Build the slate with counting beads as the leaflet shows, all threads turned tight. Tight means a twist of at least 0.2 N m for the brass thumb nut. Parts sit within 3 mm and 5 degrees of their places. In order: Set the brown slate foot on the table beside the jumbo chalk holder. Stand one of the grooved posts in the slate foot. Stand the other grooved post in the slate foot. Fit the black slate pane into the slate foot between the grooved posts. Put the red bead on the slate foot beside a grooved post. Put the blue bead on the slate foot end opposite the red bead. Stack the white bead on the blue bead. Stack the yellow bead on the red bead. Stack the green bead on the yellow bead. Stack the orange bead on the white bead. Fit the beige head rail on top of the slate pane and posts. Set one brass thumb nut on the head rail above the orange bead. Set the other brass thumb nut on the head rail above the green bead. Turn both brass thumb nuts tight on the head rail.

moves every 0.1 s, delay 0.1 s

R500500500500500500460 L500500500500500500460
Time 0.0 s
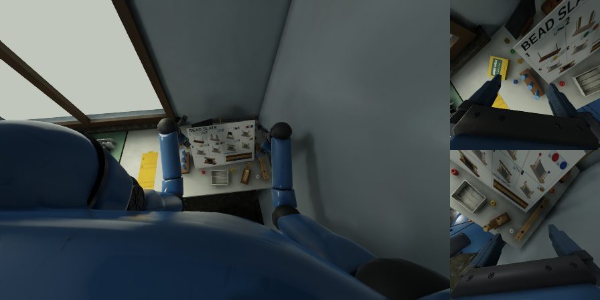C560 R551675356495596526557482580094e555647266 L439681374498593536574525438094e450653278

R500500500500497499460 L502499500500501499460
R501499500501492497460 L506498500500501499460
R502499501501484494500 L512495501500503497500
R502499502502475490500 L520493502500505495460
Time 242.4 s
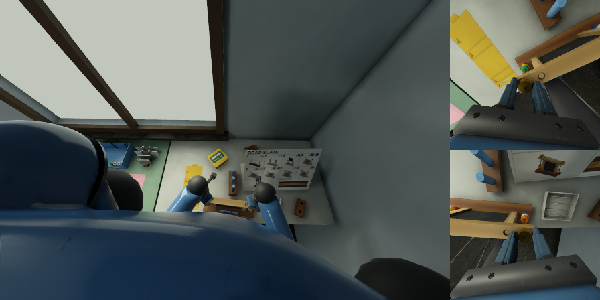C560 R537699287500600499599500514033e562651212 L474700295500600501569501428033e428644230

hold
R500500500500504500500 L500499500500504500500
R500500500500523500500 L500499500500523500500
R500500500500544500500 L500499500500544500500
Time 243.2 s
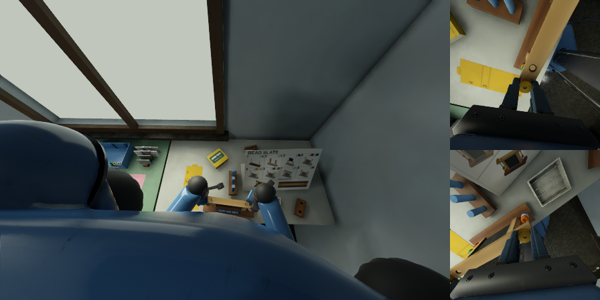C560 R537699287500600499581500441026e562651212 L474700295500600501499501400026e428644230

R500500500500556500500 L500499499500556500500
R500500500500556500500 L500499499500556501500
R501500500500556500500 L500499500500556501500
R501500500500556500500 L500499500500556500500
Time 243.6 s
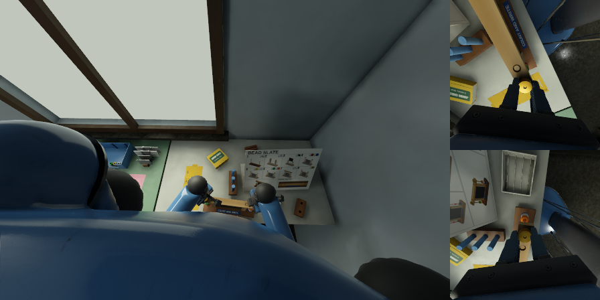C560 R536699287499600500510500401026e562651212 L474700295500600500425500434026e428644230

R501500500500556499500 L500499499500556500500
R501500500500555499500 L500499499500555500500
R501500500500556500500 L499499500500556500500
R500500500500556500500 L499499500500556501500
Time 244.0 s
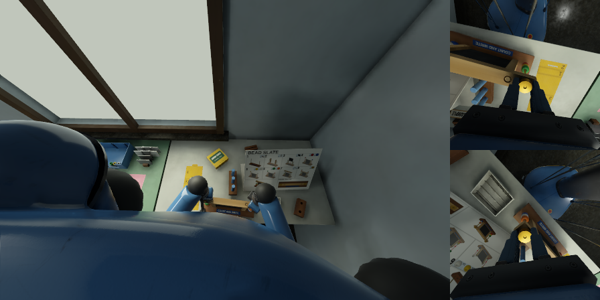C560 R536699287500600500433500426026e562651212 L475700295500600500401500512026e428644230

R500500500500556499500 L499499500500556501500
R500500500500556500500 L499499500500556500500
R500500500500556500500 L499499500500555500500
R500500500500555500500 L499500500500555501500
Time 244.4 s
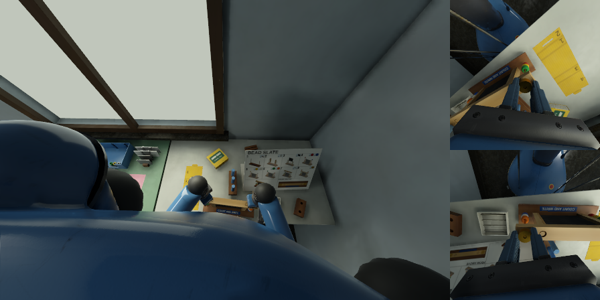C560 R536699287500600500400500502026e562651212 L475700295501600500444500583026e428644230

R500500500500555500500 L498500500500556501500
R500500500500556500500 L498500501501556500500
R500500500500556500500 L498499501501556500500
R500500500500556500500 L498499501501556501500
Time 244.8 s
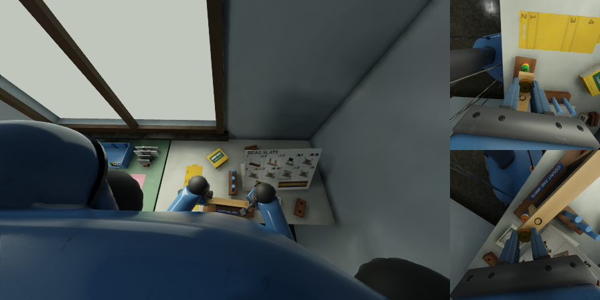C560 R536699287500600500435500576026e562651212 L475700295501600500524500597026e428644230

R500500500500556500500 L499499501501556501500
R500500500500556500500 L499499501500556500500
R500500500500555500500 L500500501500555500500
R500500500500555500500 L500500501500555500500
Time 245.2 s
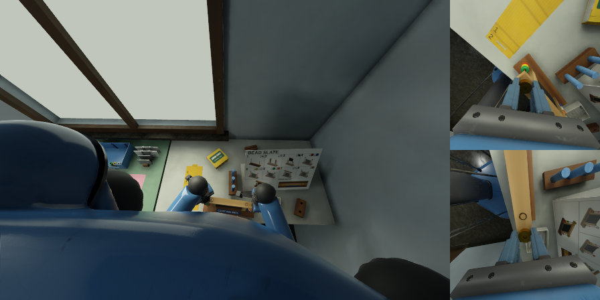C560 R537699287500600500514500599026e562651212 L475700295500600500589500546025e428644230

R500500500500556500500 L500500500500556500490
R500500500500552500510 L499499501501552500510
R500500500500532500508 L499499501500532500508
R500500500500511500500 L499499500500511500500
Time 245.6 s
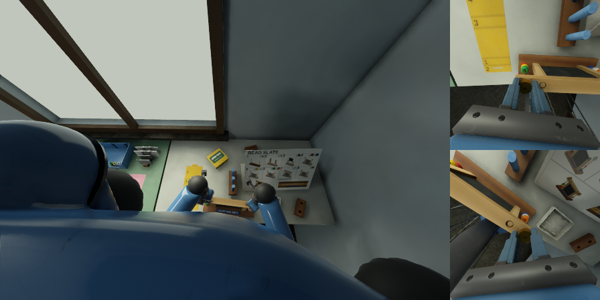C560 R536699287500600500582500557026e562651212 L475700295500600500594500466025e428644230

R500500500 L500500500500502500500
hold
L500500500
hold
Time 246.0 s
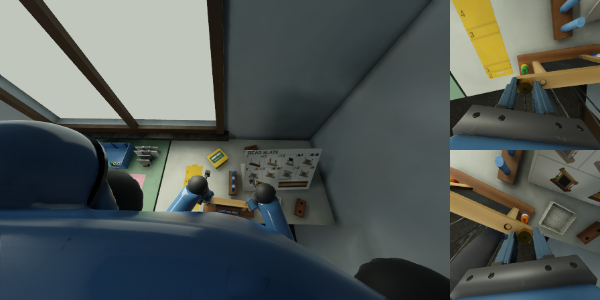C560 R537700287500600500587500549034e562651212 L475700295500600500590500457033e428644230

hold
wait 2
R500500500500476500500 L500500500500476500500
R500500500500453500500 L500500500500453500500
R500500500500445500500 L500499500500445500500
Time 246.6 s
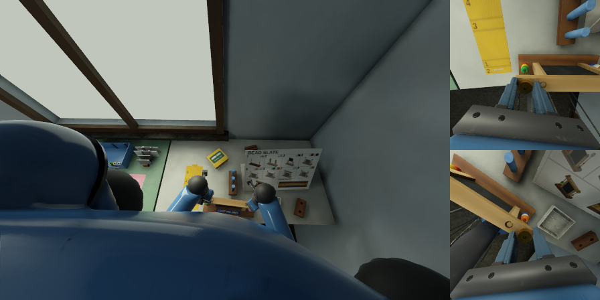C560 R537700287500600500572500569034e562651212 L475700295500600500598500480033e428644230

R500500500500444500500 L500499500500444500500
R500499500500443500500 L500500500500444500500
R500499500500443500500 L500500500500444500500
R500500500500444500500 L500500500500444500500
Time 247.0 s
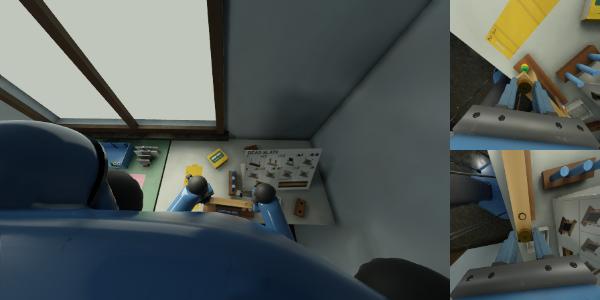C560 R537699287500600500496500600034e562651212 L475700295500600500580500560033e428644230

R500500500500444500500 L500500500500444500500
R500500500500443500500 L500500499500444500500
R500500500500443500500 L500500499500444500500
R500500500500444500500 L500499500500444500500
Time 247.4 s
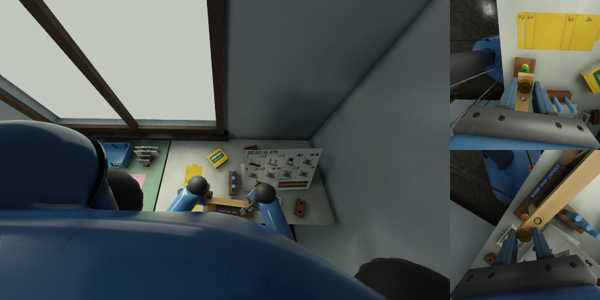C560 R537700287500600500422500562034e562651212 L475700295500600500507500600033e428644230

R500500500500444500500 L500499500500444500500
R500500500500443499500 L500500500500444500500
R500499500500443499500 L500500500500444500500
R500499500500444500500 L500500501500444500500
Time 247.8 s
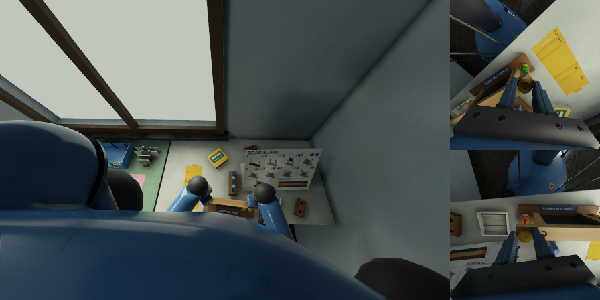C560 R537700287500600500402500481034e562651212 L474700295500600501430499571033e428644230

R500500500500444500500 L500500500500444499500
R500500500500443500500 L500500500500444499500
R500500499500443500500 L500499500500444500500
R500500500500444500500 L500499500500444500500
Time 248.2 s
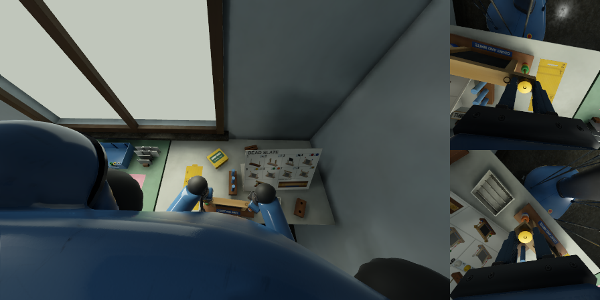C560 R536700287500600500450500413034e562651212 L474700295500600500400500494033e428644230

R500500500500444499500 L500500500500444500500
R500500500500444499500 L500500500500444500500
R500500500500443500500 L500500500500444500500
R500499500500443500500 L500500500500444499500
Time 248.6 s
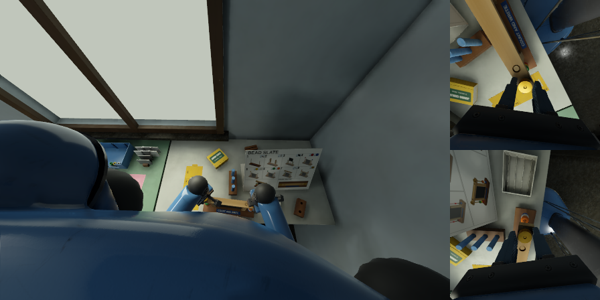C560 R537700287500600500532500405034e562651212 L474700295500600500438500421033e428644230

R500499500500443500500 L500500500500444499500
R500500500500443500500 L500500499500444500500
R500500500500448500500 L500500500500448500500
R500500500500468500500 L500500500500467500500
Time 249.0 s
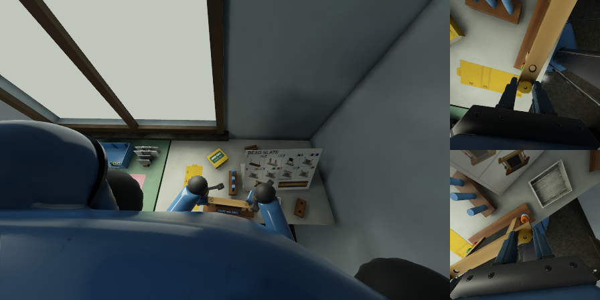C560 R536700287500600500593500462034e562651212 L474700295500600500518500402033e428644230

R500500500500488500500
hold
L500499500500500500500
hold
R500500500500501500484 L500500500500500500484
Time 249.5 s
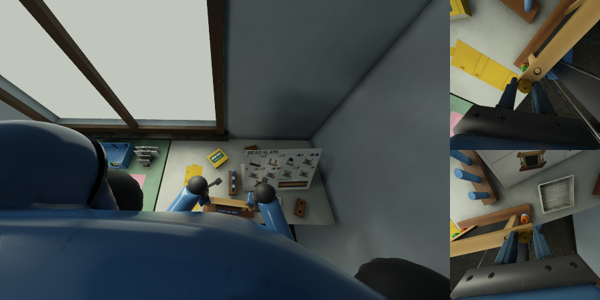C560 R536700287500600500598500481034e562651212 L474700295500600500537500407033e428644230

hold
hold
R500499500
hold
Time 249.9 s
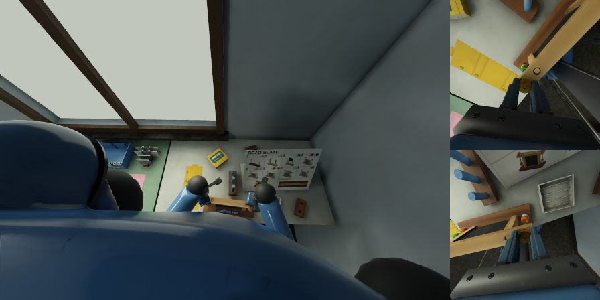C560 R536700287500600500598500480025e562651212 L474700295500600500536500407025e428644230

hold
R500499500500504500500 L500499501500504500500
R500499500500523500490 L500500501500523500500
R500499500500544500500 L500500501500544500500
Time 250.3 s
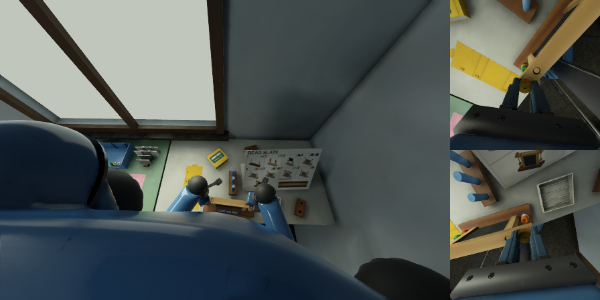C560 R536700287500600500596500473025e562651212 L474700295500600500530500405025e428644230

R500499500500554500500 L500500500500554500500
R500499500500556500500 L500500500500555500500
R500499500500556500500 L500500500500555500500
R500499500500557500500 L500500500500556500500
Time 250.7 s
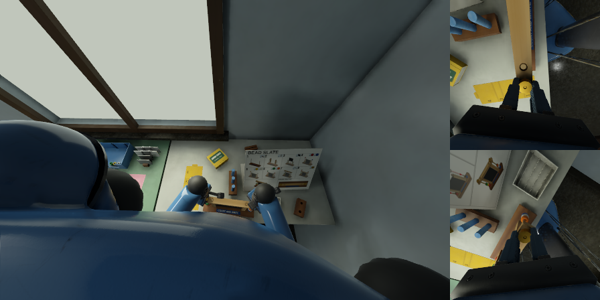C560 R536700287500600500548500412025e562651212 L474700295500600500453500412025e428644230

R500499500500557500500 L500500500500556500500
R500499500500557500500 L500500500500555500500
R500500500500558500500 L500500500500555500500
R500500500500558500490 L500500500500556500500
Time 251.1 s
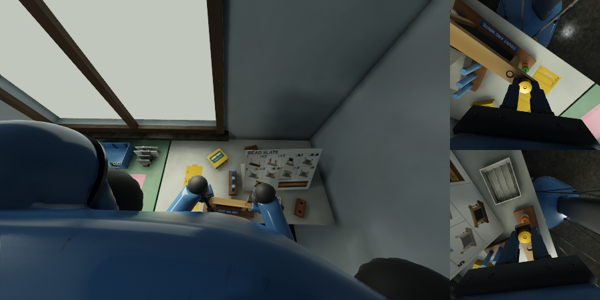C560 R536700287500600500466500406027e562651212 L475700295500600500403500476025e428644230

R500500500500557500500 L500500500500556500500
R500500500500557500500 L500500500500556500500
R500500500501557500500 L500500500500556500500
R500500501501553500500 L499500500500552500500
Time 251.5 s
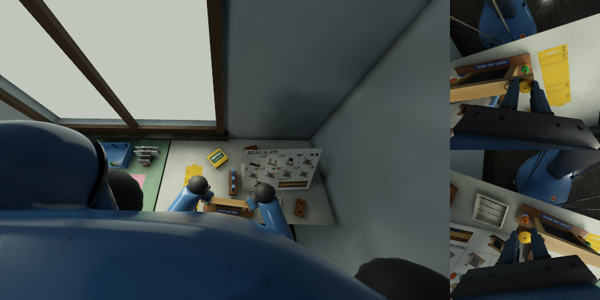C560 R536700287500600500406500465026e562651212 L475700295500600500417500556025e428644230

R500500501500533500500 L499500500500533500500
R501500500500513500500
L500500500500503500500
hold
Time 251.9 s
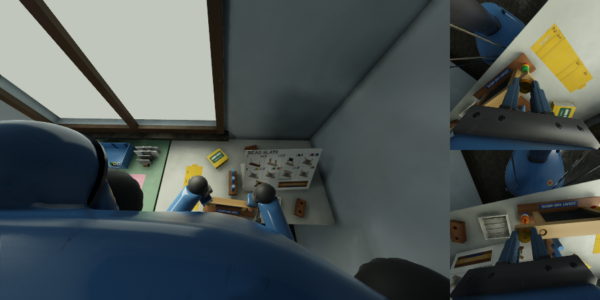C560 R536700287500600500400500504026e562651212 L475700295500600500445500583026e428644230

hold
R501500500500523500500 L500500500500523500500
R500500500500546500500 L500500500500546500500
R500500500500554500500 L500500501500554500500
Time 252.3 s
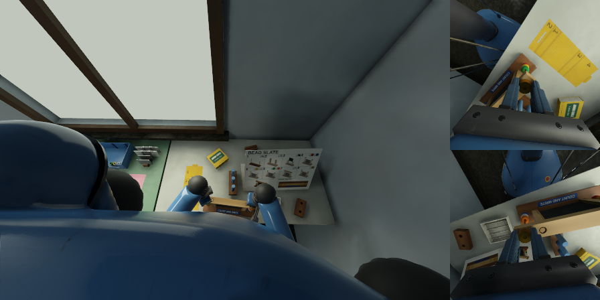C560 R537700287500600500404500528025e562651212 L475700295500600500466500594027e428644230

R500500500500554500500 L500500500500555500500
R501500500500555500500 L500500500500555500500
R500500500500551500500 L500500500500552500500
R500500500500533500500 L500500500500533500500
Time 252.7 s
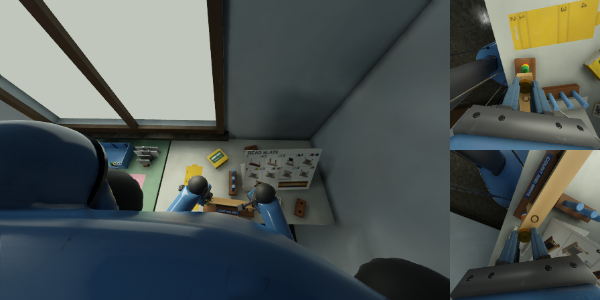C560 R537700287500600500453500588026e562651212 L475700295500600500544500590025e428644230

L500499500500512500500
hold
hold
L500500500500524500500
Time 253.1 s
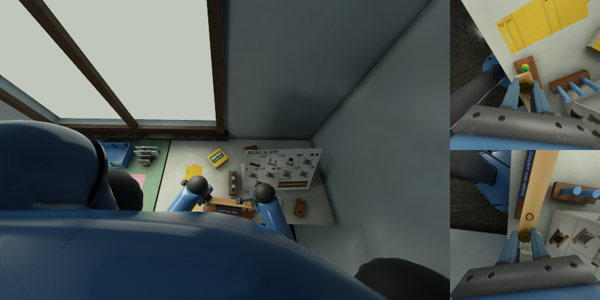C560 R537700287500600500471500596026e562651212 L474700295500600500560500580025e428644230

L500500500500547500500
L500500499500554500500
L500500499500555500500
L500500500500555500500
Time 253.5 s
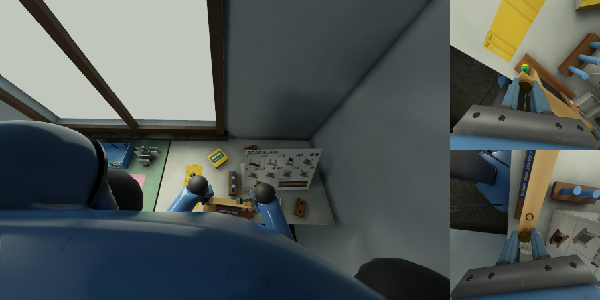C560 R537700287500600500471500596026e562651212 L475700295500600500596500528026e428644230

L500500500500552500500
L500500500500532500500
L500500500500511500500
hold
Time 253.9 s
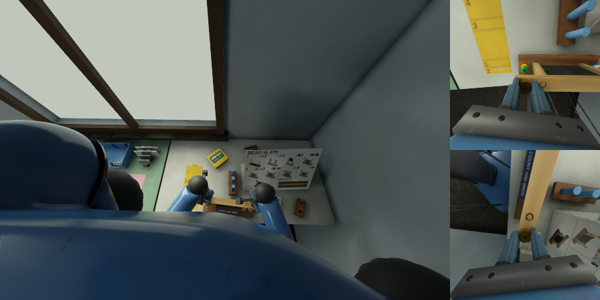C560 R537700287500600500471500596026e562651212 L475700295500600500595500469025e428644230

hold
R500500500500501500512 L500499500500501500513
hold
hold
hold
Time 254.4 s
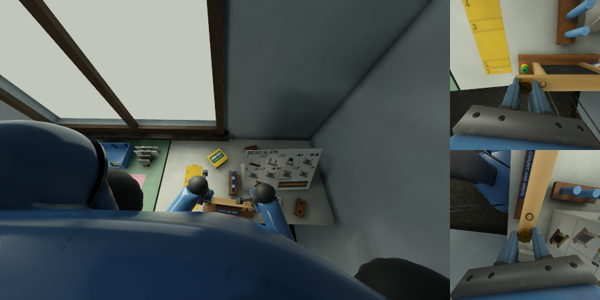C560 R537700287500600500471500596037e562651212 L475700295500600500595500469032e428644230

hold
L500500500
R500499500
R500494500 L500495500
R500488500500500501500 L500490500
R499481500500502503500 L500484500
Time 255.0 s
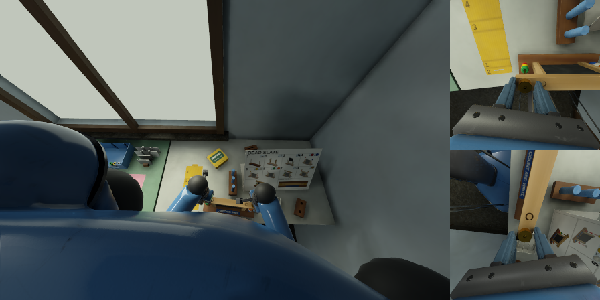C560 R537699287500600500471500596038e562651212 L475699295500600500595500468038e428644230

R498475500501506505500 L500480500
R498472500501511509500 L500482500
R497473500501516514500 L500487500
R496475501501520517500 L500493500
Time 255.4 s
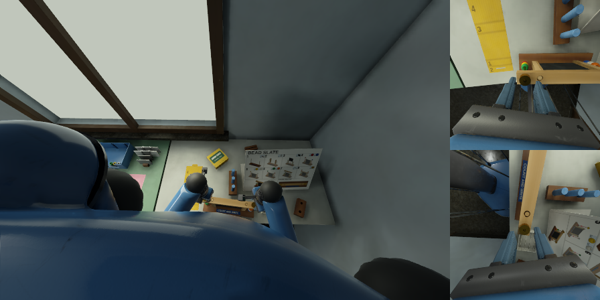C560 R536689287492600501480497598038e561651212 L475692295500600500595500468038e428644231

R496477502501522519500
R495477502501523520500
R495476502502523519500
R496478502502521518500
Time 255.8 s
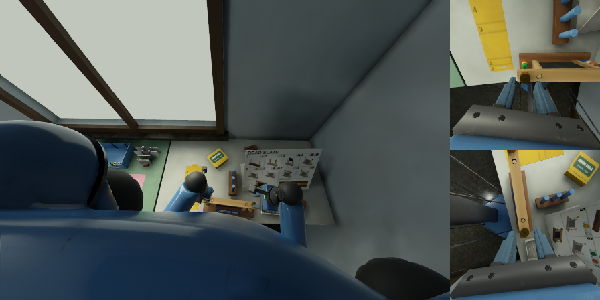C560 R534678288466594510514495599038e556650207 L475690295500600500595500468038e429645231

R497480503501518516500
R498485502501513511500
R499491501501509507500 L500500500
hold
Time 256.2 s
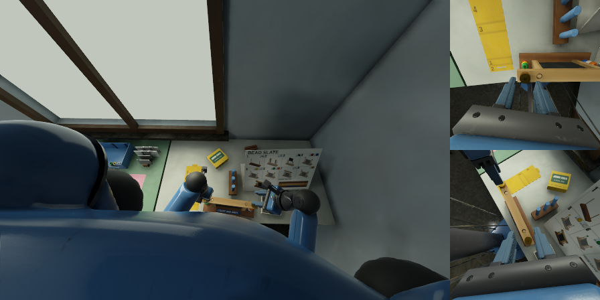C560 R533669289450583523541499591038e550648201 L475690295500600500595500468038e429645231

R500499501500501501500
hold
R500500500
L499500500500499500500
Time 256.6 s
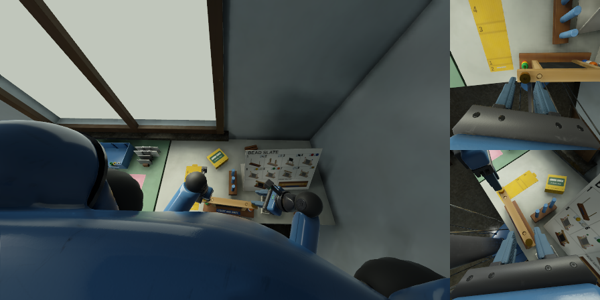C560 R533668289449582526545500589038e549648200 L475690295500600500595500468038e429645231

L497499502502497500500
L495498506505495500500
L490496511509491500500
L485494515514486500500
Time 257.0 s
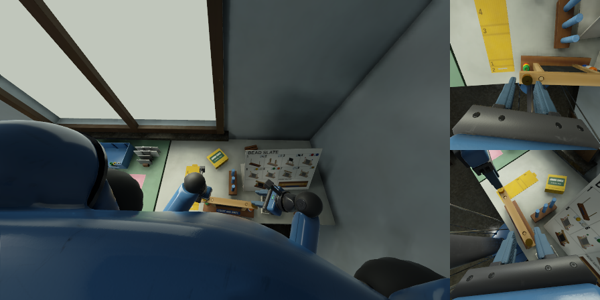C560 R533668289449582526545500589038e549648200 L473690297500600505597501474038e428644230

L480492519518483501500
L477491522520481501500
L476490522520480500500
L476489522520480500500
